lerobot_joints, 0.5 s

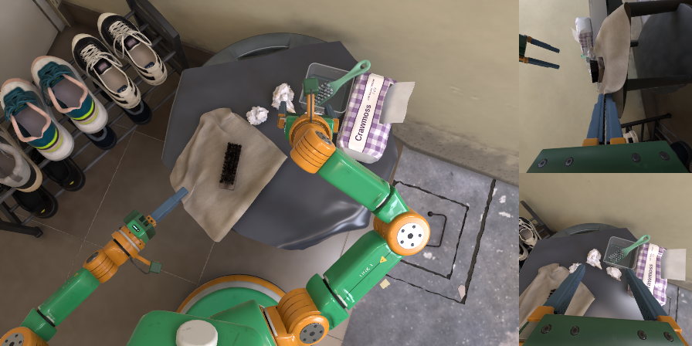R joints 131 74 -104 108 -104 92 58, 420 -362 635, 53 -29 -79, -48 -88 0, 77. L joints 57 42 -91 103 28 7 121, 399 -60 480, 36 -91 -19, -7 17 -98, 2. Torso joints 330. Camera 165 -143 1475, 20 -9 -98, -42 -91 0
{"right_j1.pos": 131.3, "right_j2.pos": 74.0, "right_j3.pos": -103.8, "right_j4.pos": 107.8, "right_j5.pos": -104.4, "right_j6.pos": 92.4, "right_j7.pos": 57.8, "right_grip.pos": 96, "left_j1.pos": 57.3, "left_j2.pos": 42.4, "left_j3.pos": -91.3, "left_j4.pos": 102.5, "left_j5.pos": 28.5, "left_j6.pos": 7.0, "left_j7.pos": 121.2, "left_grip.pos": 2, "t1.pos": 330.2}

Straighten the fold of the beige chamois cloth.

{"right_j1.pos": 131.2, "right_j2.pos": 74.0, "right_j3.pos": -103.8, "right_j4.pos": 107.8, "right_j5.pos": -104.4, "right_j6.pos": 92.4, "right_j7.pos": 57.8, "right_grip.pos": 96, "left_j1.pos": 53.6, "left_j2.pos": 42.6, "left_j3.pos": -89.0, "left_j4.pos": 104.3, "left_j5.pos": 27.8, "left_j6.pos": 5.6, "left_j7.pos": 119.1, "left_grip.pos": 0, "t1.pos": 330.2}
